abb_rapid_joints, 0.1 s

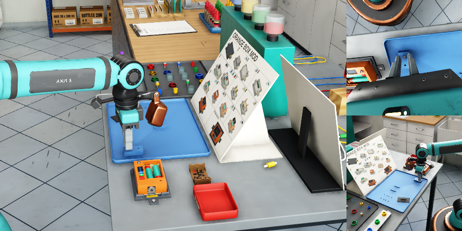R joints -29 -22 122 0 81 20, 382 178 38, 0 0 -100, -16 99 0, 18. Camera 354 -1066 756, 11 89 -45, 99 -12 1
MoveAbsJ [-29.1,-22.0,121.6,-0.1,80.6,19.8], vmax, fine, tool0;
g_MoveTo 18.4;

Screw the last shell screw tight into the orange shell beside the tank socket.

MoveAbsJ [-29.0,-21.9,122.3,-0.1,79.8,19.8], vmax, fine, tool0;
